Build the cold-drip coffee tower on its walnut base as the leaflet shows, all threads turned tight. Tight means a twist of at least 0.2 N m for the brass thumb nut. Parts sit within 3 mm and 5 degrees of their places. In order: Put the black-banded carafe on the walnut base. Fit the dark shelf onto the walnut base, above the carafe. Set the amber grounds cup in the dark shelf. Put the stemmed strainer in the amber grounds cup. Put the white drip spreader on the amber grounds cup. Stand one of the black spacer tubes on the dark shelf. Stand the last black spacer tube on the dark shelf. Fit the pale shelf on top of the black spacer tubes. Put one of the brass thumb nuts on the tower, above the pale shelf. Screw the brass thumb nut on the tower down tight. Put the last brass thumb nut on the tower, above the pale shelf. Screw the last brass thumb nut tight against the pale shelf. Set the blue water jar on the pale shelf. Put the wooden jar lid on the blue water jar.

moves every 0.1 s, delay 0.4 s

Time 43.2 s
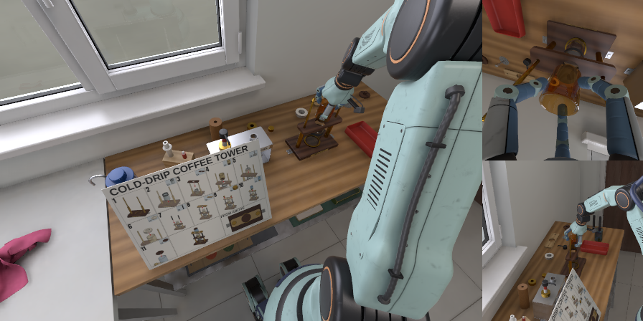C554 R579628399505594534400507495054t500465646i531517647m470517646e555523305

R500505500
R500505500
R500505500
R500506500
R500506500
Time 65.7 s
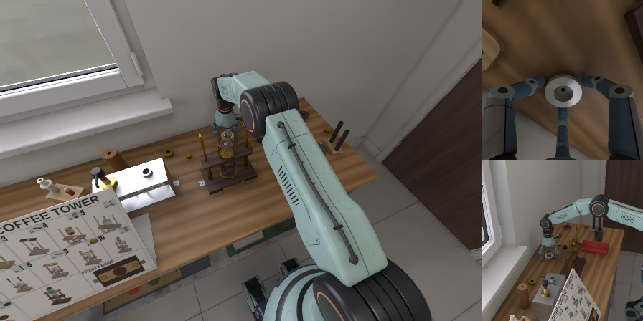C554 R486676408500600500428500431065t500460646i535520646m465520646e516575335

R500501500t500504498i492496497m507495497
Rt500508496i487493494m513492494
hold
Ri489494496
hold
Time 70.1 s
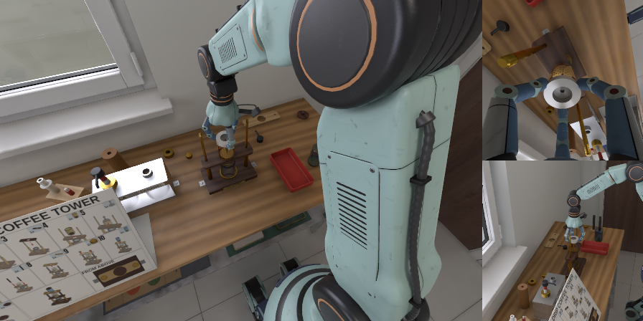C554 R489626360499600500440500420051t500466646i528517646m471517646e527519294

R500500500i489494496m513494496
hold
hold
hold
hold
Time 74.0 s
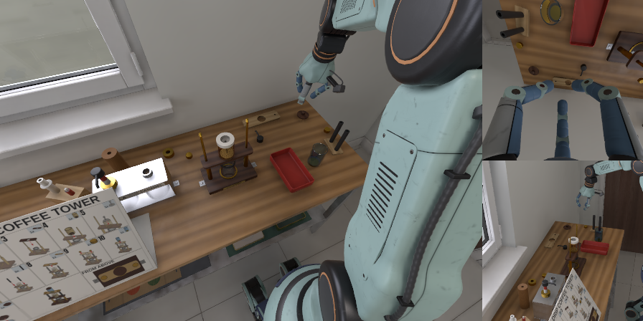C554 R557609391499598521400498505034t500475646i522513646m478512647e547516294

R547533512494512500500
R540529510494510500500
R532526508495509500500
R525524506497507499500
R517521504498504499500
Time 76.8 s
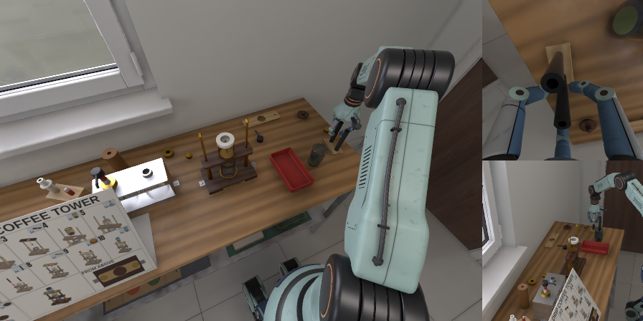C554 R602661400500600499411500545021t500482646i516509646m484509646e572555330

Rt500502499i496498498m503498499
Rt500507496i490494494m509494494
Rt500511493i485491490m515491490
Rt500513493i484490490m516491490
Rt500512494m515493491
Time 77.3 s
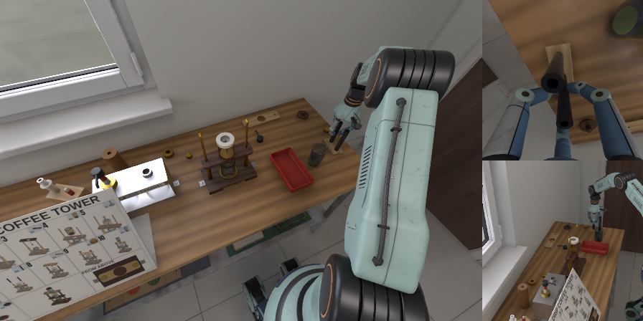C554 R602661400500600499411500545014t500486647i514508647m487508647e572555330

hold
hold
R500488500m515493491
R499476500
R495466498500499500500
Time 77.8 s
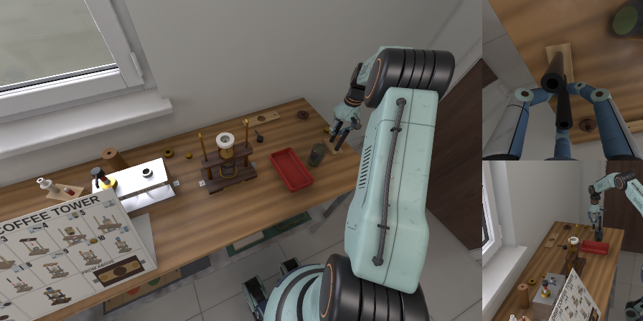C554 R602661400500600499411500545012t500487646i513507646m488506646e572555330

R488460497500496500500
R478453495499493500500
R469448493499491500500
R462447491499488500500
R457450489499485500500
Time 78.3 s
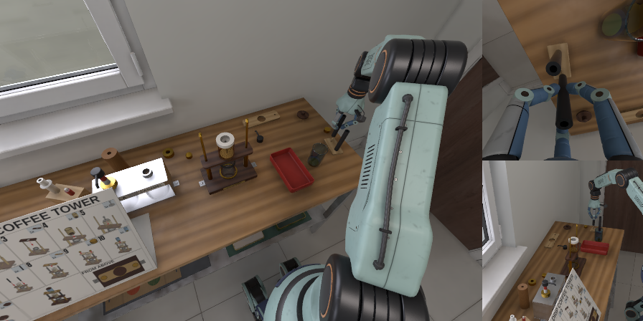C554 R600650400500600500410500544012t500487646i513507646m488506646e571550328

R451460488499480500500
R447470486499477501500
R443475482499479501500
R441476480500484501500
R439476478500488500500
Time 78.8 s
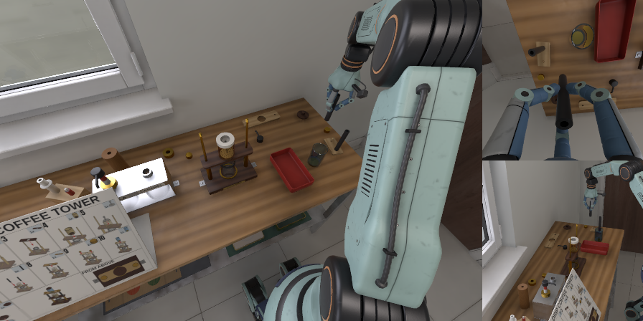C554 R581623396501600499403501522012t500487646i513507646m488506646e560534317

R441476477499491500500
R441475477499493501500m515494492
R443475477499495501500
R445477478499496501500
R449479479499496501500
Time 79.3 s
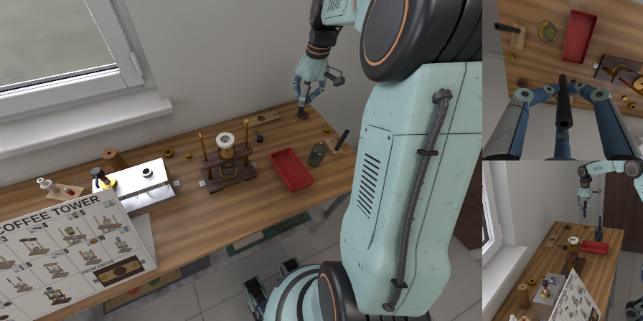C554 R549609385501600499400501490012t500487646i513507646m489506646e546522303

R459484483499497501500
R470488488500498501500
R476491491500498501500
R479494492
R483498494499499500500
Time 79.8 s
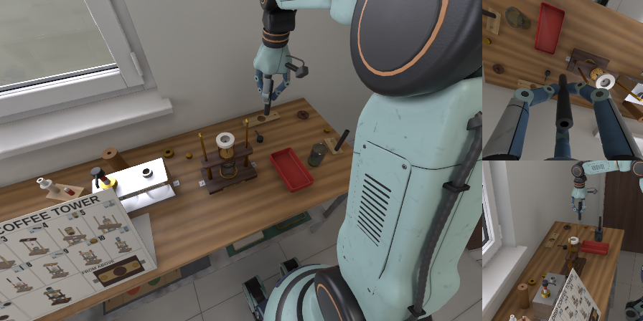C554 R519596373501600499402501481012t500487646i513507646m489506646e538515291

R487501495
R492502497
R497500499500500501500
hold
R501500500
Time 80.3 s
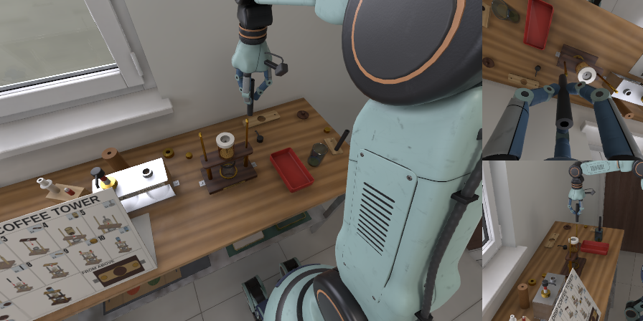C554 R507593369501600498402501478012t500487646i513507646m489506646e536514288

hold
hold
hold
R500502500
R501504500499499500500
R501505500
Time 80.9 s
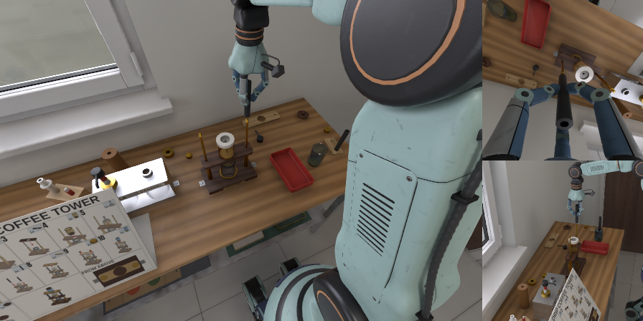C554 R506593368500600498402500478012t500487646i513507646m489506646e535514288

R500505500
R500505500
R500505500
R500505500
R500505500
R500505500
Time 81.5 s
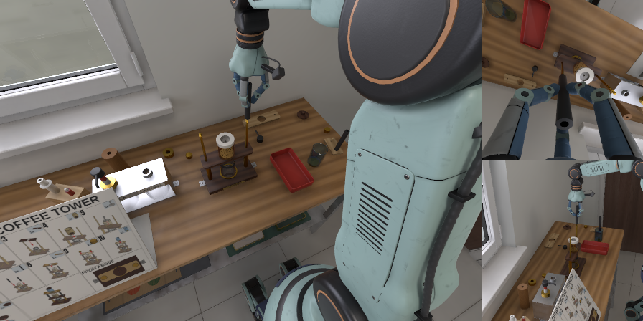C554 R506595368500600497403499477012t500487646i513507646m489506646e535515289

R500505500
hold
Ri485490490m516495492
hold
hold
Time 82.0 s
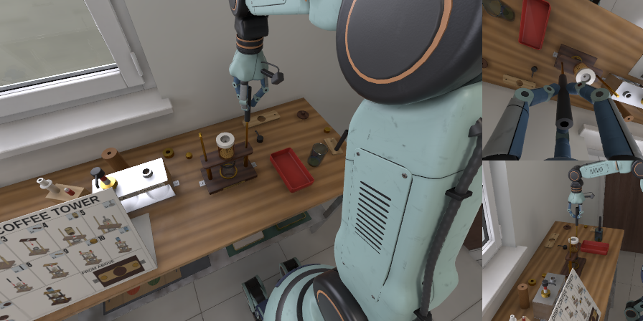C554 R506598368500600497403499477012t500487646i513507646m489506646e535515290

R500511500
R500522500i483491490m514493492
R500529500
R500532500
R500533499
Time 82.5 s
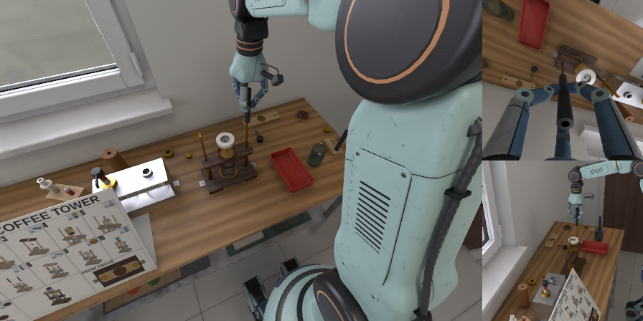C554 R506598368500600497403499477012t500487646i514507646m490507646e535515290

R500533499
R500533500
R500532500
R500528499
R500521499
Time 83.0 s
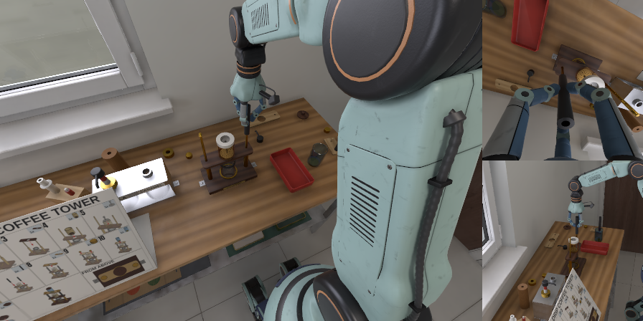C554 R506616368500600497403500477012t500487646i514507646m489507646e533518295

R500512499
hold
hold
Rt500508496i487493493m510495494
Rt500503499i495498498m504498498
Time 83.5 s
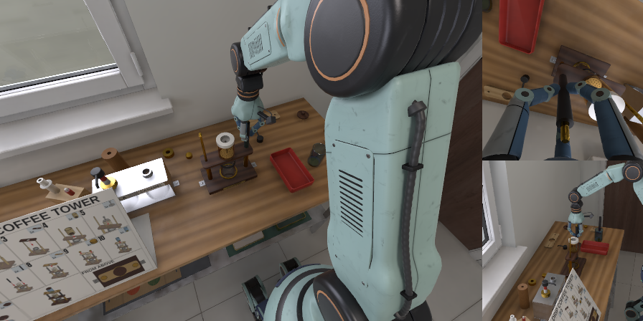C554 R506630368500600497403500477012t500487646i514507646m489507646e531521299

Rt500499500i501500500m499501500
Rt500497500i503501500m498502500
Rt500495500i505502500m496503500
R500500500t500492500i507504500m493504500
Rt500493500i504503500m493504500
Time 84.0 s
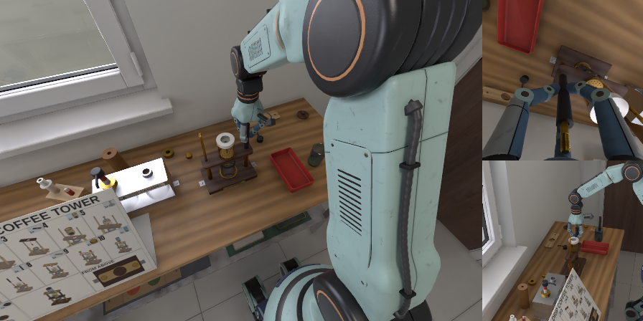C554 R506631368500600497403499477012t500487646i513507646m489507646e531521299

Rm495502500
hold
Rm500500501
Rm500500501
hold
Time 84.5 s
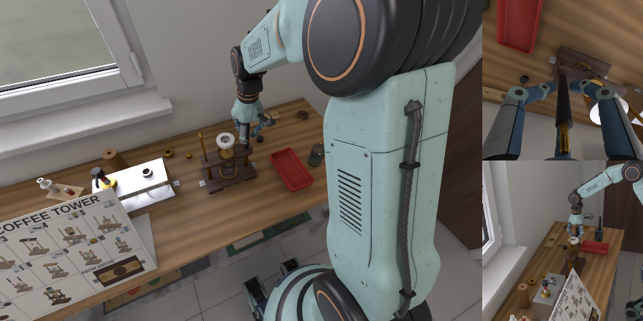C554 R506631368500600497403500477029t500478646i520511646m481511646e531521299

hold
R500489500
R500477500
R500468500
R501465500t500498501i502501501m498501500
R504465501502502500500
R509468501505505501500
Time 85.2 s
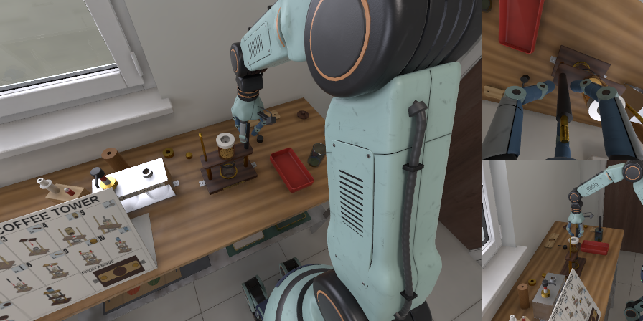C554 R506627368500600497403499477031t500477646i520511646m480512647e531521299

R518469502510510503500i501501500
R529472503515514504500
R539478504515517504500
R547484506513518505500
R555494509509517503500
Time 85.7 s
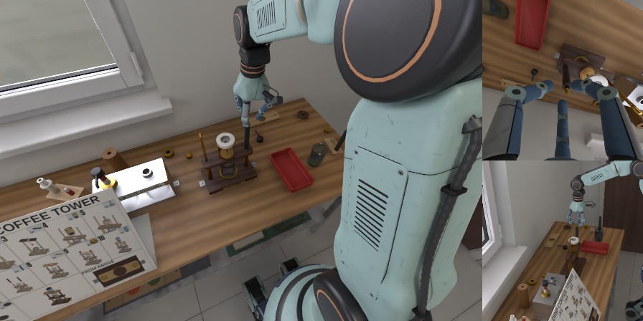C554 R510607369498600506401499485034t500475647i522512647m478513647e537514287

R561502511506516502500
R563508511503514501500
R564512511500513499500
R563516512498513499500
R562520513497513499500
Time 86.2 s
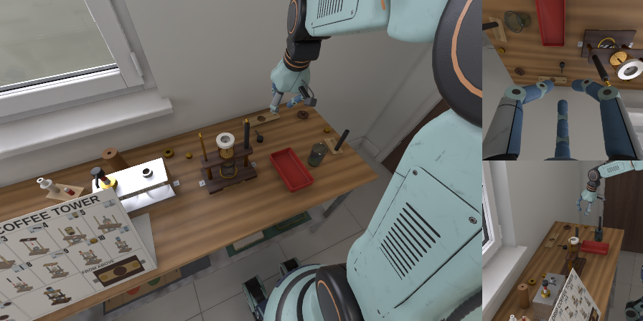C554 R534600373496596527401493513035t500475647i522513647m478513647e543509274

R561523514496514499500
R559526514495515500500
R556532514493515502500
R552537515491516503500
R546541515490516503500
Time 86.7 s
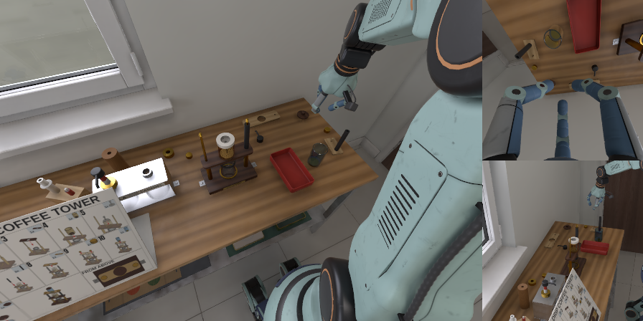C554 R572610380503597524409493540035t500475647i522513647m478513647e549513287

R539541514490515503500
R529536511491513503500
R520531508493509502500
R512525504496505500500
R506520502499503500500
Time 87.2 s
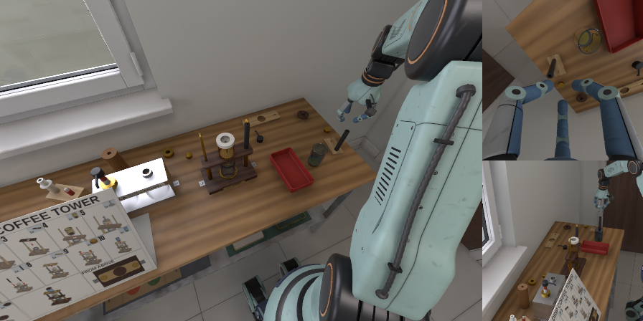C554 R597628386502600509423496563035t500475647i522513647m478513647e561524306

R502511501
hold
hold
hold
hold
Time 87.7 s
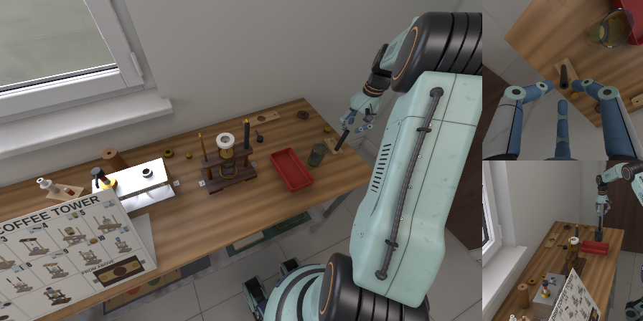C554 R605642388500600499432500573035t500475647i522513647m478513647e571538319

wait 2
R499508501
R498517502
R498523501
R499525500
R500526500
R500525500t500506500i495497500m505497500
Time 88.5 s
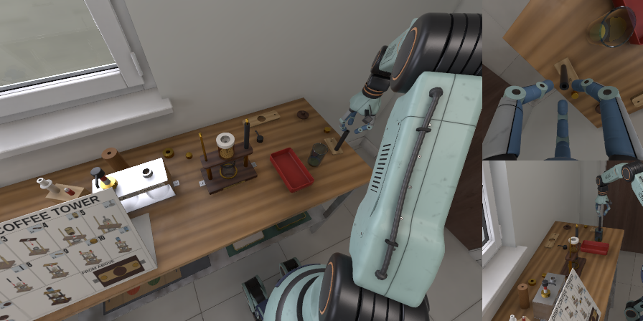C554 R605643389500600500432500573035t500475647i522513647m478513647e571539320

R500521500t500505498i495497498m505497498
R500516500t500504500i496498500m504497500
R500509500t500505498i494497498m506497498
Rt500501501i499500501m501500501
Rt500504499i495497498m505497498
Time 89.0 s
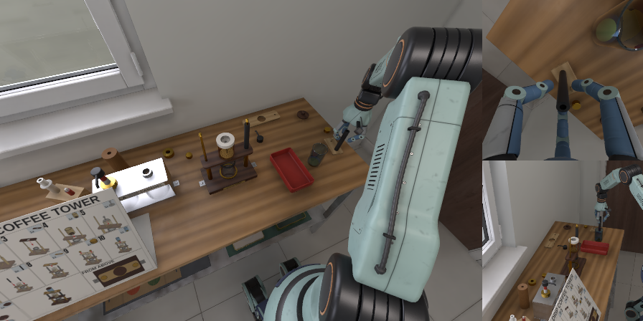C554 R604658389500600500432500573030t500478647i520511647m480512647e573546324

Rt500503501i497498501m503498501
Rt500504501
Rt500504501i498499501m502499501
Rt500502498i497498498m503498498
Rt500506495i491495494m509495494
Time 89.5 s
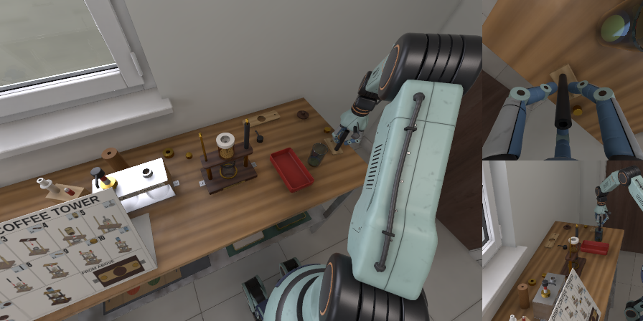C554 R604661389500600500432500573018t500483646i515508646m486508646e573547325

Rt500511493i485491490m515491490
Rt500512494
Rt500511495
hold
hold
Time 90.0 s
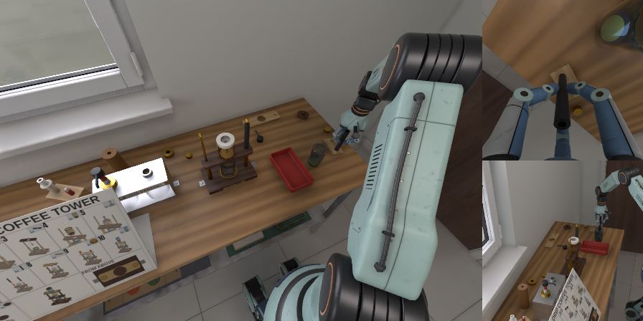C554 R604661389500600500432500573013t500485646i512507645m488507646e573547325

R500488500m513492492
R499476500
R494469498
R487466494499499500500
R476461490499498500500
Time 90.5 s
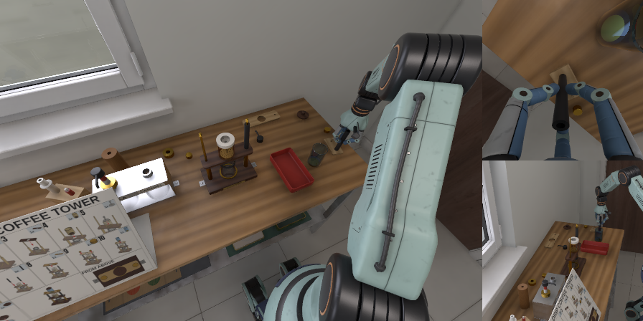C554 R604661389500600500432500573012t500486646i512507645m488507645e573546324

R466457485500497500500
R459455482500497500500
R453455481500496500500
R449459481499496500500
R446465480499496500500
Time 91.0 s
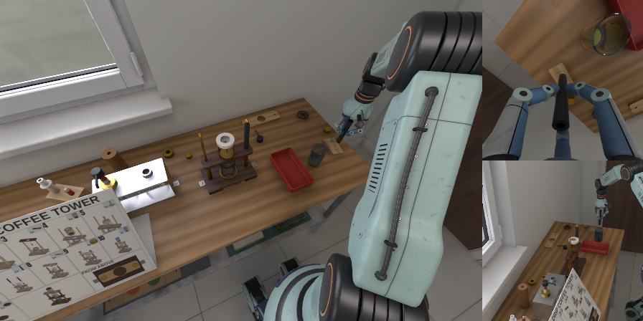C554 R598644386500600499431500572012t500486646i512507645m488507645e567536318

R443469480500495500500
R441473480499495501500
R439477480499494501500
R439480481500494501500
R437481481500495501500
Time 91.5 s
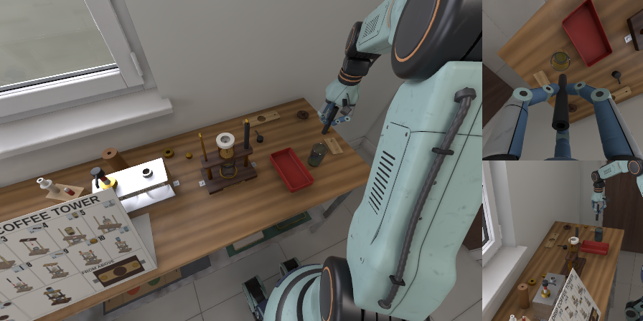C554 R573621377501600500426501567012t500486646i512507645m488507645e552519300

R436482482499495500500
R436483483499495500500
R435483485500495501500
R434483487500495501500
R435483489499495501500
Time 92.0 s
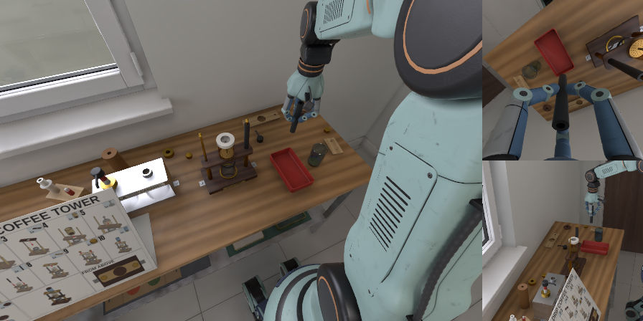C554 R536607365502600501419501558012t500486646i512507645m488507645e541511283

R434484491499496501500
R436485492500496501500
R446488493500497501500
R456491495500498501500
R466495496500498501500
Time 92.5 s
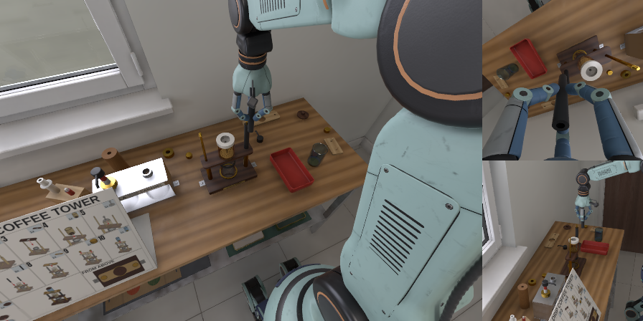C554 R504599358502600501414502551012t500486646i512507645m488507645e537511280

R475497497
R481501498499499501500i487493493m513491492
R485503499
R492503499500499500500
R497501499
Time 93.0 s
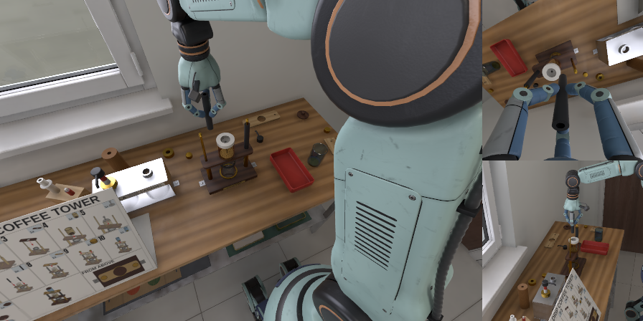C554 R476593354502600501411501546012t500486646i512507645m488507645e527515285

hold
hold
hold
R500501500
R501503499499500500500
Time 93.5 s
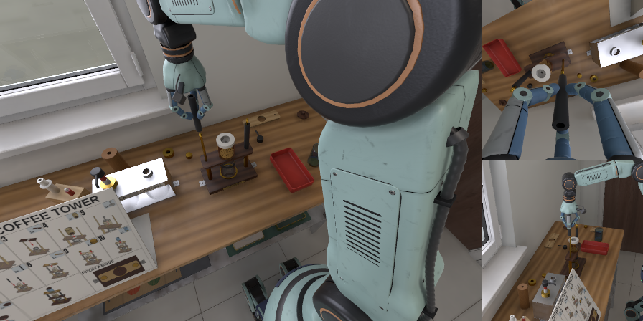C554 R471593354502600501411501545012t500486646i512507645m488507645e525516287

R501504498
R500504499
R500504500
R500505500
R500505500
R500505500
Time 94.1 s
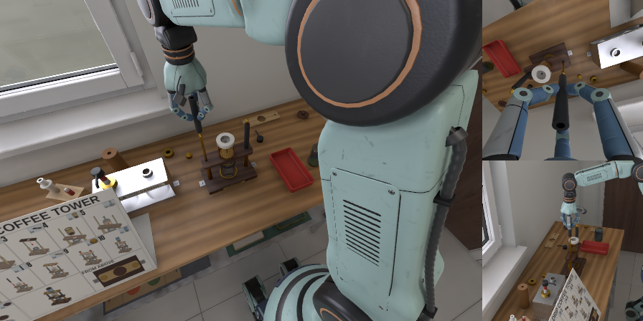C554 R471595353502600500411502545012t500486646i512507645m488507645e525516287

R500505500
R500505500
R500504500
hold
hold
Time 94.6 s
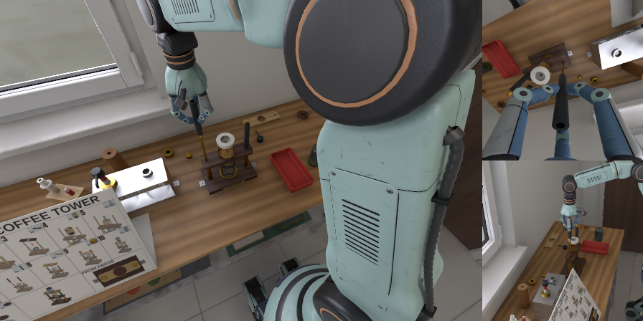C554 R471597353502600500411502545012t500486646i512507645m488507645e525516287

hold
R500510500
R500522500
R500531500
R500532500
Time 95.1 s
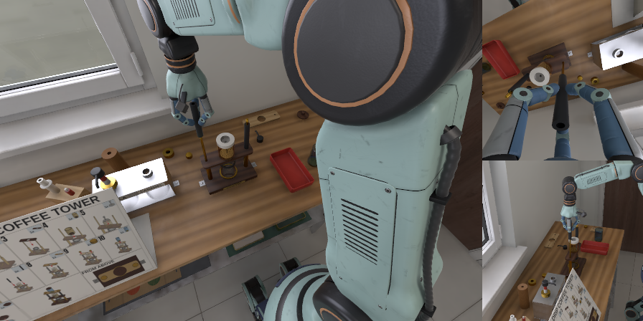C554 R471599353502600500411502545012t500486646i512507645m488507645e525517287

R500532500
R500532500
R500533500
R500532500
R500527500
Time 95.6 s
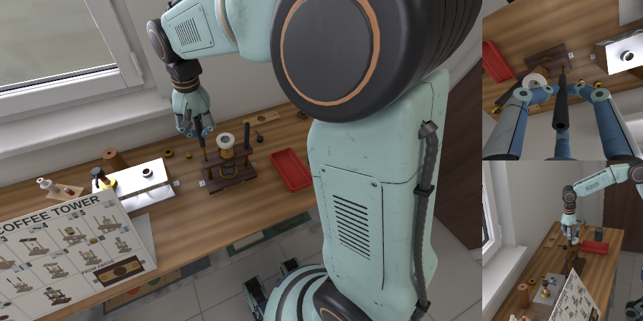C554 R471612353502600500411502545012t500485646i512507645m488507645e523518290

R500521500
R500512500
hold
hold
Rt500509496i490494495m510493495
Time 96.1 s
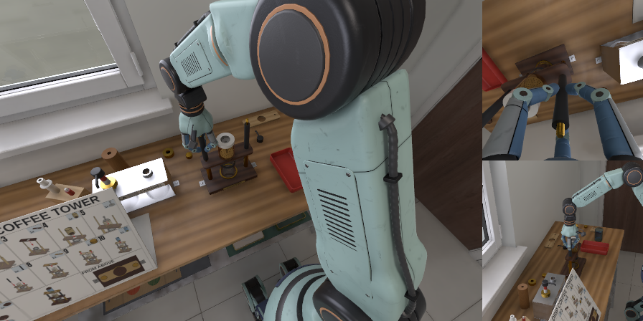C554 R471629353502600500411502545012t500485646i512507645m488507645e519522294

Rt500503499i497498499m503498499
Rt500499500i501501500m499500500
Rt500497500i503502500m498501500
Rt500495500i504502500m496502500
Rt500493500i506504500m494504500
Ri505503501
Rm496502501
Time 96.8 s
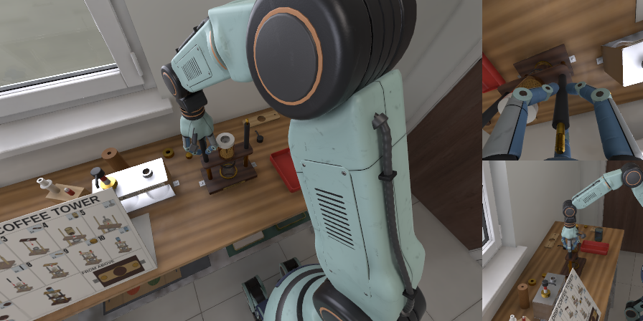C554 R471631353502600500411502545016t500484646i513508646m486508646e518523295

Rm498501501
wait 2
R500489500
R500477500
R500470500
R500467501t500503500i498499500m503499500
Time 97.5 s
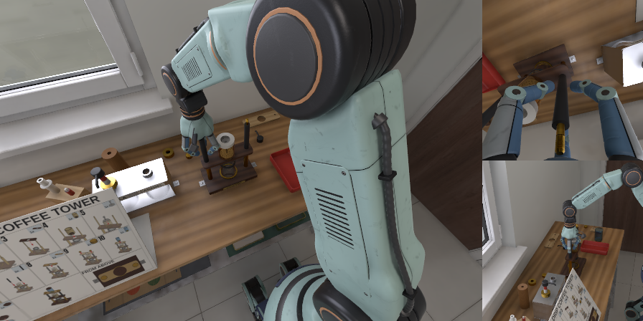C554 R471631353502600500411502545030t500477646i519511646m480511647e518523295

R501467502501500500500t500502499i496498498m505497498
R501469505504501502500t500503500i498499500m502499500
R504474513509503506500t500503499i495497498m505497498
R508480521513504510500t500501501i501500501m499500501
R512490530514504510500t500503499i496497498m505497498
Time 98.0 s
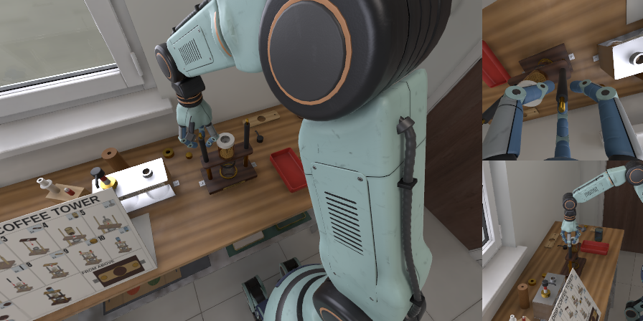C554 R471619353502600500411502545029t500477646i519511646m480511647e521520292

R516499537513504508500t500498501i502501501m499501501
R521510547510504505500t500499501i502501501m498501501
R525518552507504502500t500499501
R527524555504504499500
R527527554503504498500
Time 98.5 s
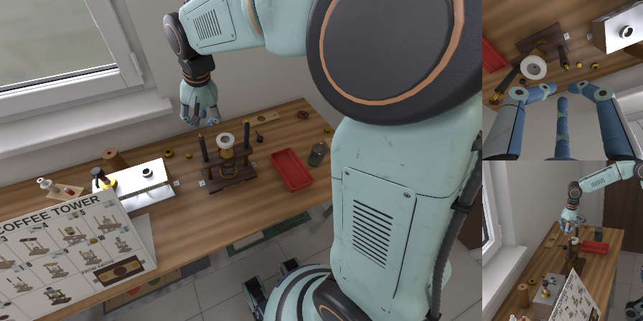C554 R474606363490598517414483548021t500481646i515509645m485509646e528515285

R528531551503504497500
R530534549502504497500
R531536546502504497500
R532540544502504496500
R532543541502503496500
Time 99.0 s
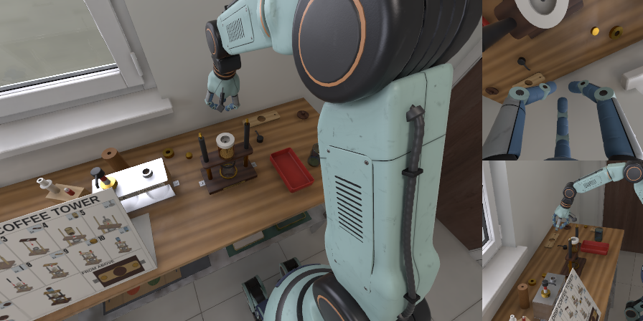C554 R489618393489595530419475553024t500480647i517510646m483510647e528524303

R533545537503503496500
R534546533503503496500
R533547531502503496500
R528542526502503496500
R524537522502502497500
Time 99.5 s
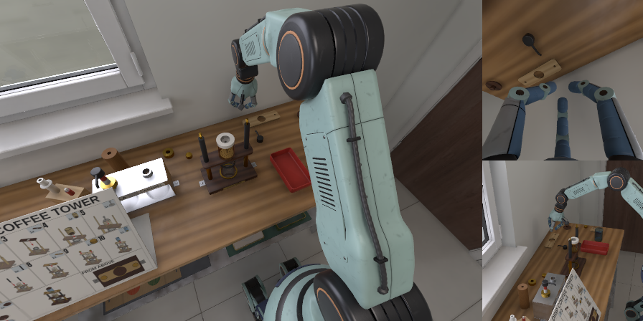C554 R505636415497595532421478557024t500480646i517510646m483510647e529538319

R519533517501501497500
R516528514501501498500
R510523510501501499500
R505519507
R502511503
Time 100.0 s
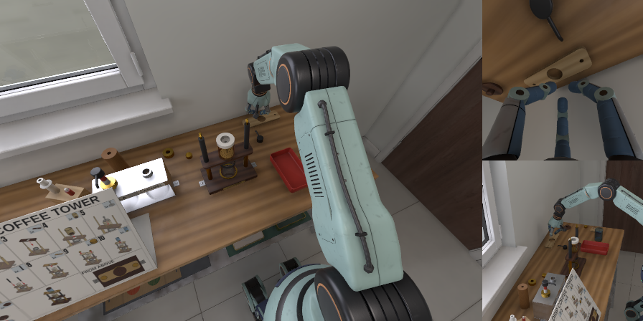C554 R521659430504594535423481560024t500480646i517510646m483510647e532557333

R501504501
hold
hold
hold
hold
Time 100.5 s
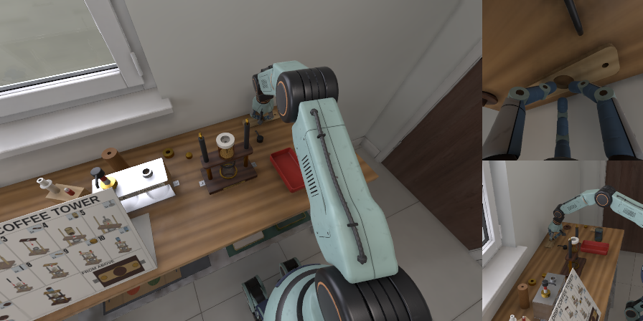C554 R527671435507593536423482561024t500480646i517510646m483510647e534568338

hold
R500501500t500505500i496498500m504498500
R499503502
R499504503t500505500i496498500m505498500
R499505503t500505500i496498500m505497500
R499505502t500505500i496498500m505497500
R500505501i496498500
R500504501t500502499i497498499m503498498
R500505500t500506497i492495496m508495495
